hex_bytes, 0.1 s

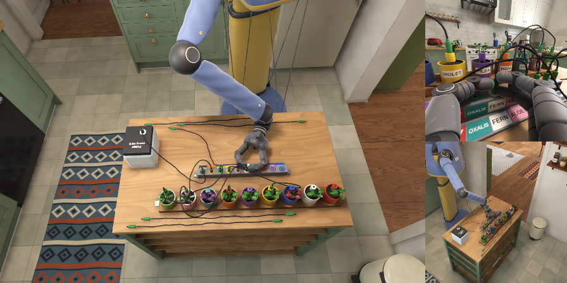R 99 1126 511, -37 6 -93, -93 0 37, 3, tips 0 -15 159, 15 9 160, -15 12 161. Base. Camera 2071, -4 87 50, 100 4 0

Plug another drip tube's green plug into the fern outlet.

800800800800800800D938007D980180082C7FF800828801800800800
